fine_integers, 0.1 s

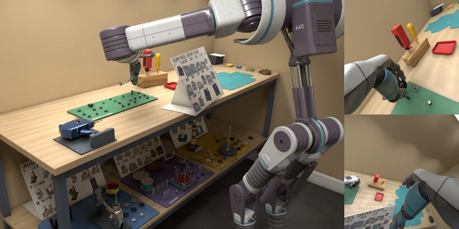R 597 68 567, 0 0 -100, 100 0 0, 119, tips 21 -14 152, 30 130 154, 6 130 155. L 743 396 89, 11 -2 -99, -96 24 -12, 23, tips 22 -35 153, 34 -80 154, 9 -77 154. Base. Camera -923 989 584, 83 -42 -37, -44 -90 3
59731,6768,56652,22227,22190,16,11900,2132,-1359,15191,2994,12958,15361,575,13025,15452,74313,39641,8871,-18921,24080,-1351,2309,2207,-3500,15293,3376,-7984,15424,933,-7714,15440,0,0,0

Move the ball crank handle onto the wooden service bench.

59718,6757,56669,22226,22189,26,11900,2124,-1353,15192,2996,12954,15362,572,13022,15453,74071,39679,9469,-19095,24079,-1255,812,2289,-5001,14915,3260,-7246,15233,890,-6932,15139,-12,-1,-2
